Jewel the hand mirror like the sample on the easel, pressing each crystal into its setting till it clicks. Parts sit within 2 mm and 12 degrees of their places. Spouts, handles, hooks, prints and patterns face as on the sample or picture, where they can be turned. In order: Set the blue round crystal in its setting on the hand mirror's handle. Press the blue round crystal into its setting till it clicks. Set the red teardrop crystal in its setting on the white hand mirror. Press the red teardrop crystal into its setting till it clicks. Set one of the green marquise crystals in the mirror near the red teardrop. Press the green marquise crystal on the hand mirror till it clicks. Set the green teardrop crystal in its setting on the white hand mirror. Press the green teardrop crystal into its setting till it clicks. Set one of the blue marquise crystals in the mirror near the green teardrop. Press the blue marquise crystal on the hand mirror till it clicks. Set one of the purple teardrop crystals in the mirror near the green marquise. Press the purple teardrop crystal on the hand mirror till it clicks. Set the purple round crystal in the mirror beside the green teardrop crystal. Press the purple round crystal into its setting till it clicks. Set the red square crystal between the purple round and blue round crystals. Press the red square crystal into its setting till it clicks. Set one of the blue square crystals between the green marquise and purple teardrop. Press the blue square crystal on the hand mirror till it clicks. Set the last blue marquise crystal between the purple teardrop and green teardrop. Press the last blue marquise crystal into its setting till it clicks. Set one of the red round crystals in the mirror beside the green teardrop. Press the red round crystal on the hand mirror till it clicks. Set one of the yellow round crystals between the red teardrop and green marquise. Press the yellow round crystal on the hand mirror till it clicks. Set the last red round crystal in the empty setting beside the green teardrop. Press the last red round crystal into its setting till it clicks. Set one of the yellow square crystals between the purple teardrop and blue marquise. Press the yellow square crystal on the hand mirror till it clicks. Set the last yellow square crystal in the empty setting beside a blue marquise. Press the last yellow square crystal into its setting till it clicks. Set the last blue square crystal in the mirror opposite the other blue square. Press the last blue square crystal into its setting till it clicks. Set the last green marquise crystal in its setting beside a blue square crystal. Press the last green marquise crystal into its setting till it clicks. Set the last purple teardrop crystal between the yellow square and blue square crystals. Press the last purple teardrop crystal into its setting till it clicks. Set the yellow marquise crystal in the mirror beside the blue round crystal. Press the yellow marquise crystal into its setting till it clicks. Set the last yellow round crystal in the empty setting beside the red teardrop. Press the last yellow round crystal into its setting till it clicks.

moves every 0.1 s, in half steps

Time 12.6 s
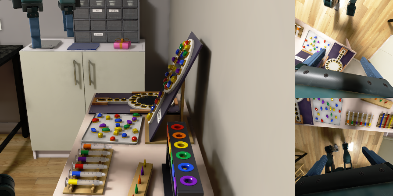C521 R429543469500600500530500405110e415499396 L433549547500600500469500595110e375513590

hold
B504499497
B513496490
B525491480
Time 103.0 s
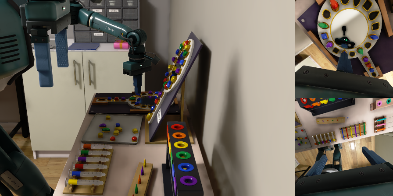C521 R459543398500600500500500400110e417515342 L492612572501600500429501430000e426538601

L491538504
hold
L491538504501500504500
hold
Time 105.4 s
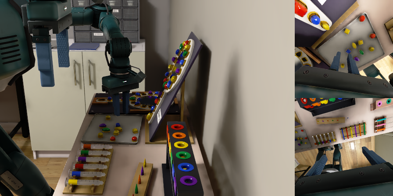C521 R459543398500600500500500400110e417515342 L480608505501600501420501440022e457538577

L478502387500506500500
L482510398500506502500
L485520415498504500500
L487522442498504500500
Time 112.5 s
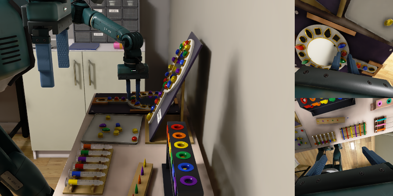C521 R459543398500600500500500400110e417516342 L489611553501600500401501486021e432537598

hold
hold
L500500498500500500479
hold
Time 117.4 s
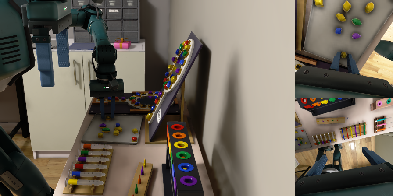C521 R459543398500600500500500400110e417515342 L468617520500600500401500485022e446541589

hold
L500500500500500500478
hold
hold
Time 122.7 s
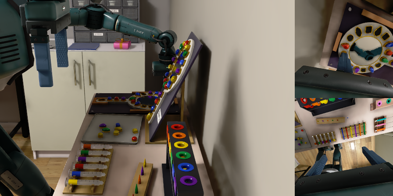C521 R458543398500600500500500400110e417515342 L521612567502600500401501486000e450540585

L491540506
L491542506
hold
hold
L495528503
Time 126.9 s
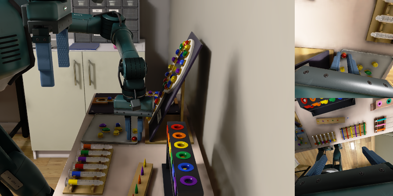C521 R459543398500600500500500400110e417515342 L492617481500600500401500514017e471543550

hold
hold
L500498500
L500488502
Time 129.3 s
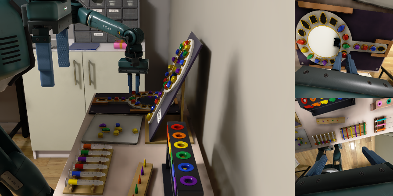C521 R459543398500600500500500400110e417515342 L488610566499600500401499512015e425537601

hold
hold
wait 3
L500500498
hold
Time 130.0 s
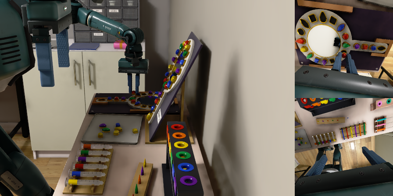C521 R459543399500600500500500400110e417515342 L488610566499600500401499512015e425537601

L500500498
hold
hold
L500508500502500498500
L500516502e504496499
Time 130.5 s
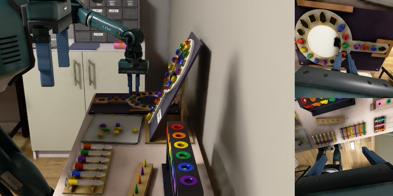C521 R459543399500600500500500400110e417515342 L488612566500600501401500512015e425537601

L500518502
L502512500
L500508500
L500504500500500500510
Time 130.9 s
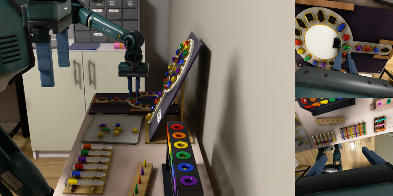C521 R459543399500600500500500400110e417515342 L489614566500600501401500512015e426537601

L500502500500500500506
hold
hold
L500498500
L500490500
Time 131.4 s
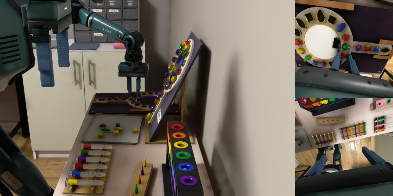C521 R459543399500600500500500400110e417515342 L489614566500600501401500512021e426537601

L500484500
L500488500
L500494500
hold
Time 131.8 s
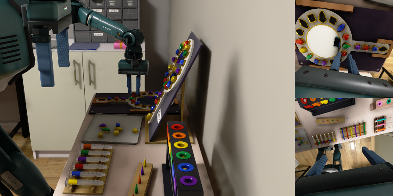C521 R459543398500600500500500400110e417515342 L489612566500600501401500512021e426536601

hold
L500500500500500500479
hold
hold
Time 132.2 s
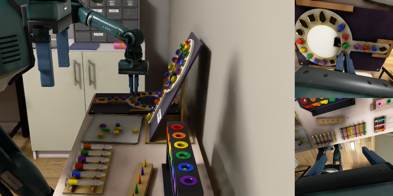C521 R459543399500600500500500400110e417515342 L488611566500600501401500512001e426536601

hold
hold
L498508502
L498518502
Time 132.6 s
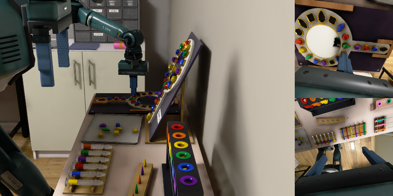C521 R459543398500600500500500400110e417515342 L488612566500600501401500512000e425536601

L496522501
L495528503
L493534505
L493536505
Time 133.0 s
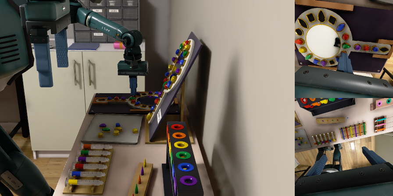C521 R458543398500600500500500400110e417515342 L488612567502600501401502512000e425537601

hold
hold
L495524503
L498514502
L500508500
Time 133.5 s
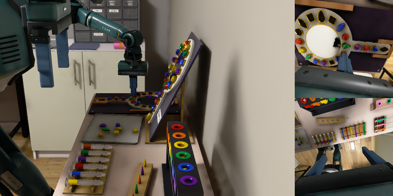C521 R459543398500600500500500400110e417515342 L488612567500600501401500512000e425537601

L500502500
L502490500
L501480496500500500522
L497478483500502500500
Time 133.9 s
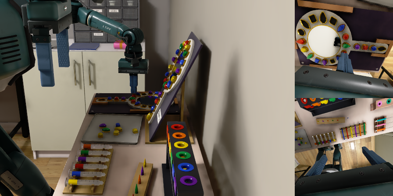C521 R459543399500600500500500400110e417515342 L488610566500600501401500512004e425536601

L495482466500504500500
L492490439500506500500
L488498418500508500500
L483500401500508500500e547494479
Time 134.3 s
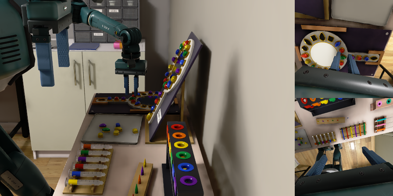C521 R459543399500600500500500400110e417515342 L486608551500600501401500517022e430536599

L481500392500508500500
L482500388500510500500
L482500388500510500500
L482500390498508502500
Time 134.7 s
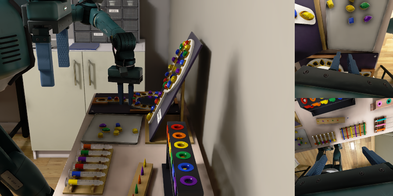C521 R459543399500600500500500400110e417515342 L483608527500600501403500524022e444536590

L482500390498508502500
L482502388498510500500e570498428
L483504392500510500500e567498420
L487510405500508500500e554514423
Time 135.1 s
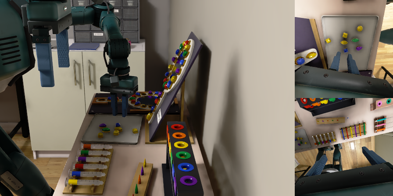C521 R459543398500600500500500400110e418516342 L479609503500600501405500530022e459537575

L488518418498506500500e543518431
L491522443498504500500
L495518466
L497510485
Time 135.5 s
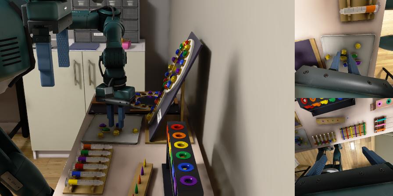C521 R459543398500600500500500400110e418516343 L478612492500600501405500533022e466540564

L499504496
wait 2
L500500500500502500500
L500502500
L500510500
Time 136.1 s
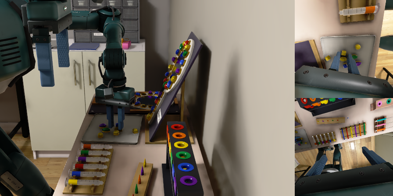C521 R459543399500600500500500400110e418516343 L477613491500600501406500533022e466540563

L500518500
L500518500
L500514500
L500508500
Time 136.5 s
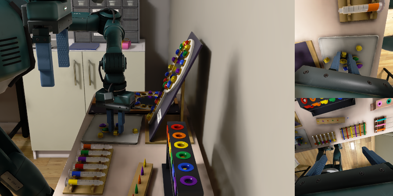C521 R459543398500600500500500400110e418516343 L477616491500600501406500533022e466542563

hold
hold
L500500500498500500478
hold
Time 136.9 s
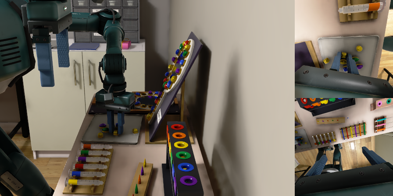C521 R459543398500600500500500400110e418516343 L477617491500600500406500534015e466542563

hold
hold
L500494500
L500484500
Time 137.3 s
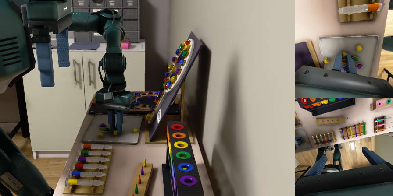C521 R459543398500600500500500400110e418516343 L477616491500600500406500534013e466542563

L502474509502504500500
L507468526502510500500
L513468548500516500500
L519476569500522500500
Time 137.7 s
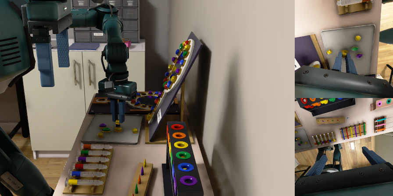C521 R459543398500600500500500400110e418516343 L480609499501600500409500542013e463538568

L521486588500528502500
L525494599500528500500
L527500606500528500500
L527502608502528500500
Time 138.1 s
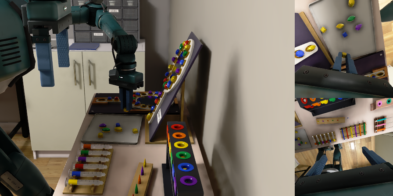C521 R459543399500600500500500400110e418516343 L485608521500600500420500560013e451537584

L527502608502528500500e442492554
L529500608500530500500e443492548
L529500606500530500500e447498540
L529500608502530498500e451500531
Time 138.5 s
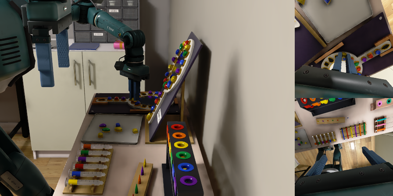C521 R459543399500600500500500400110e418516342 L491608545500600500435500576013e439536594

L527500608502528498500e457498522
L527502608500528500500e465498519
L527504599500528500500
L523508588502526500500
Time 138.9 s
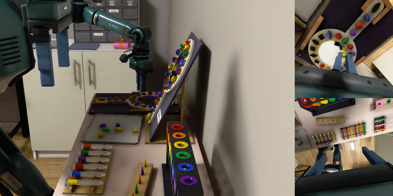C521 R459543399500600500500500400110e418516343 L496609568500600500452500588013e431536599

L517510565502520500500
L510510543500514500500
L505506524500508498500
hold
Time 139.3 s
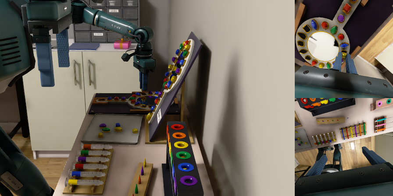C521 R459543399500600500500500400110e418516343 L498610576500600500461500592013e429537599

L502500500
hold
hold
L498508500
L498516500
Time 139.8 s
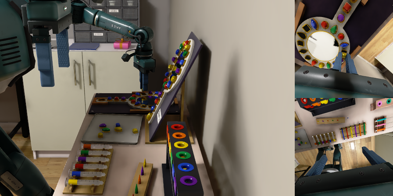C521 R459543398500600500500500400110e418516343 L498611576500600500461500592013e429537599

L500518500
L502514500
L500508500
L500502500500500500510
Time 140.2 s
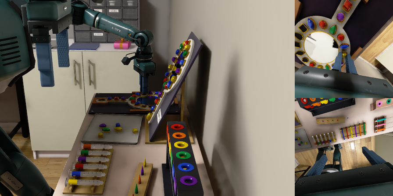C521 R459543398500600500500500400110e418516343 L498614576500600500460500592013e430538599

L500502500500500500506
hold
hold
hold
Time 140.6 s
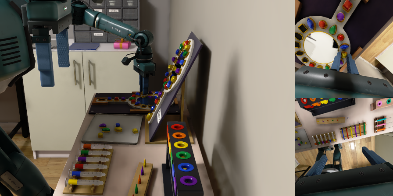C521 R459543398500600500500500400110e418516343 L498614576500600500461500592019e430538599

L500492500
L500484500
L500486500
L500494500
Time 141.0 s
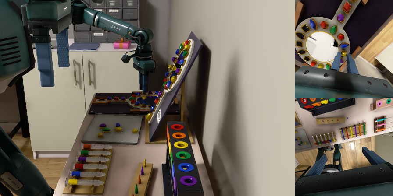C521 R459543398500600500500500400110e418516343 L498612576500600500461500592019e430537599

L500498500
L500498500500500500481
hold
hold
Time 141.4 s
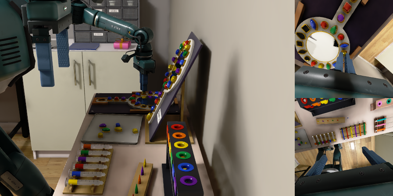C521 R459543398500600500500500400110e418516343 L498611576500600500460500592002e430537599

hold
L500502500
L498510500
L498520502
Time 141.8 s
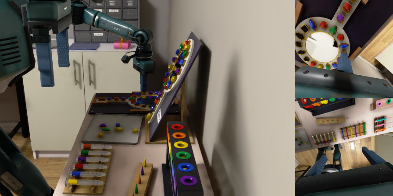C521 R459543398500600500500500400110e418516343 L498612576500600500460500592000e430537599

L495522503
L495528505
L493534505
L493538505
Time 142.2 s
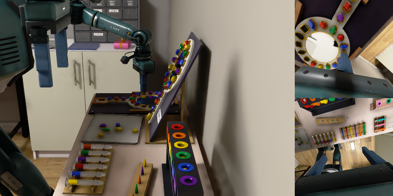C521 R458543398500600500500500400110e418516342 L498612576502600500460501592000e429538599

L493540507
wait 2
L495526503
L498516502
L500508500
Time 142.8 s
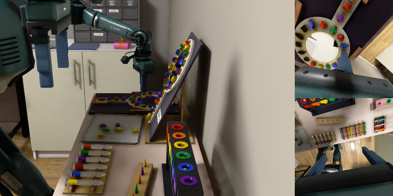C521 R459543398500600500500500400110e418516343 L498612576501600500460500592000e429538599

L500502500
L502490500
L500480498500500500522
L500478482
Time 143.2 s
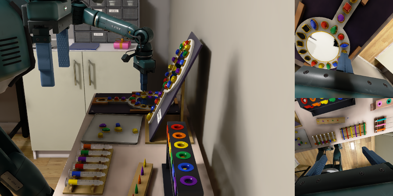C521 R459543399500600500500500400110e418516343 L498610576500600500461500592004e429537599

L498482461
Re498500500 L495490434e520490490
L491496413e532492484
L491500394e542494476
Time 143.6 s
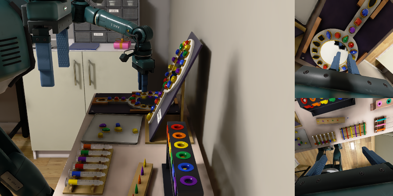C521 R459543398500600500500500400110e417516343 L497608562500600500461500592022e433536597

L491502384
L490500380
L490500380
L490500380
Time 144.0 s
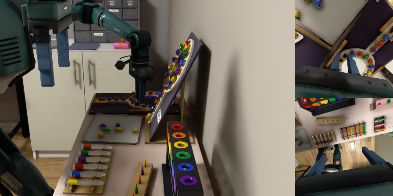C521 R459543399500600500500500400110e417516343 L495608536500600501460499592022e446536589

L490500380
L490500380e563498431
L489502382e563498423
L491510396
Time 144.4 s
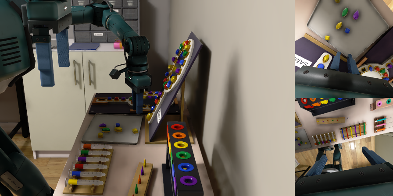C521 R459543398500600500500500400110e417516343 L493608510500600501460499592022e460536574

L493520413
L496522440
L497520463
L500510482
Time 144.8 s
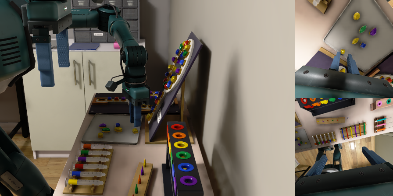C521 R459543398500600500500500400110e417516343 L492612495500600501460499592022e466539563

hold
L500500500
hold
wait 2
L500500502
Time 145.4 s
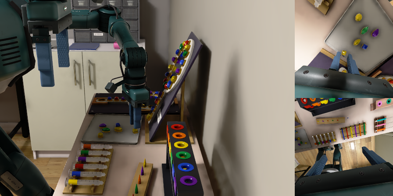C521 R459543398500600500500500400110e417516343 L492612495500600500460500592022e466539562

hold
L502502502
hold
L500500500
hold
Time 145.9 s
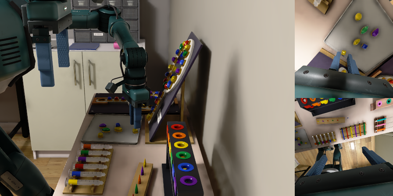C521 R459543398500600500500500400110e417516343 L492613495500600500460500592022e466539563

L500504500
L498514500
L498520498
L500516498
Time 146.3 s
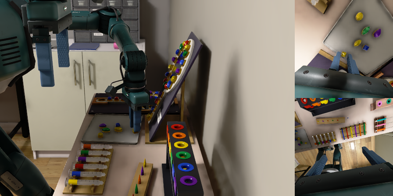C521 R459543399500600500500500400110e417516343 L492616495500600500460500592022e466540562

L500510500
hold
L500502500500500500478
hold
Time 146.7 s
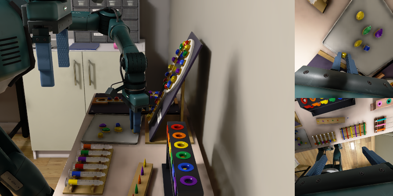C521 R459543398500600500500500400110e417516343 L492616495500600501460500592014e467541562

hold
hold
L500494500
L500484500
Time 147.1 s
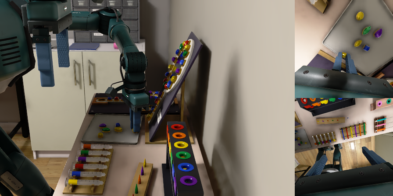C521 R459543398500600500500500400110e417516343 L492616495500600500460500592013e467541562

L500472508500504500500
L503466525500514500500
L507468546500526500500
L511478567500538500500
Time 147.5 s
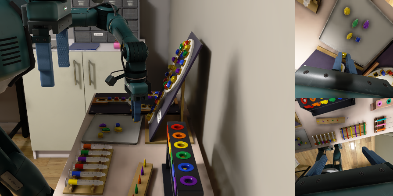C521 R459543398500600500500500400110e417516343 L493609502501600500474500597013e464537567

L513486586500544500500
L514496601502544502500
Re498500500 L515500605502544500500e451490561
L517502608500546500500
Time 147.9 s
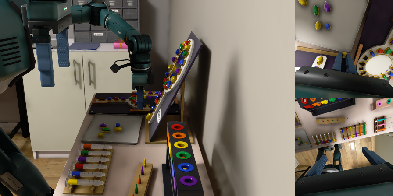C521 R459543398500600500500500400110e417516343 L496608524500600500508500600013e454536581

L515504599500544500500
L511508586500538500500
L509510565502532500500
L507510544502522500500
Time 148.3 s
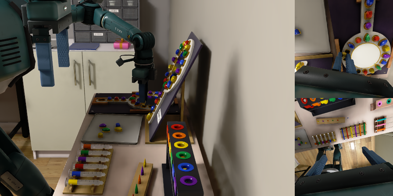C521 R459543399500600500500500400110e417516343 L498610541500600500534500594013e445536590

L503508523500512500500
hold
L500500500
hold
hold
